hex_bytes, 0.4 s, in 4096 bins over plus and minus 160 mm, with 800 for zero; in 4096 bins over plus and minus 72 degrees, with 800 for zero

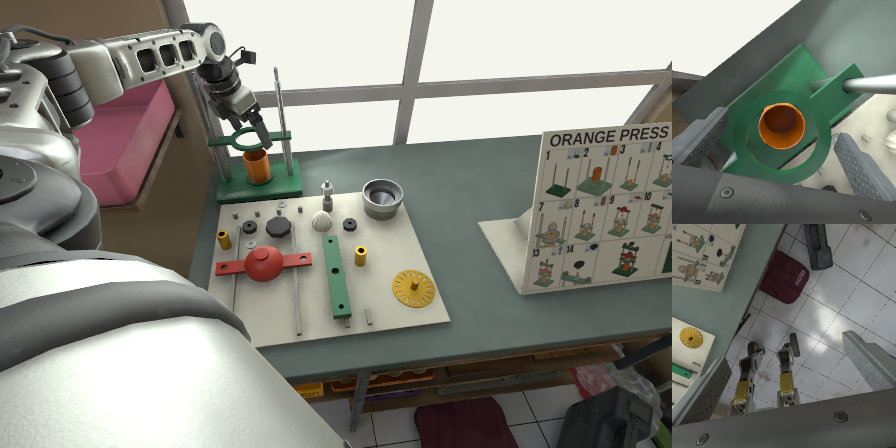R 466 133 130, 0 100 0, 75 0 -66, 110. L -195 395 637, 18 97 19, 73 0 -68, 105. Base. Head 41 48. Camera 539, 0 74 67, 100 0 0

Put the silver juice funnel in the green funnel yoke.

80080080080080080000084E8356E47FC7EC80E0C0800800800800800
